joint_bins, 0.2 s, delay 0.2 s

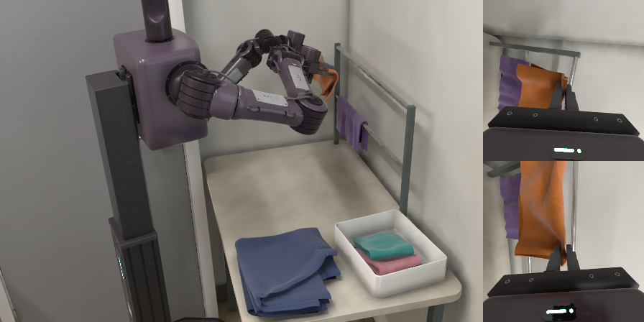R joints 68 10 -74 91 -17 -80 2, 648 83 436, 93 0 -38, 38 0 93, 11. L joints 24 7 7 103 -19 -58 -73, 702 276 437, 93 0 -37, 37 0 93, 6. Torso joints 880. Base. Camera -344 -1450 1081, 34 81 -47, 91 -42 -7

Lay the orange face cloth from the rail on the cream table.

124 133 127 133 128 127 129 22 124 129 123 130 132 128 129 14 128 128 128 128
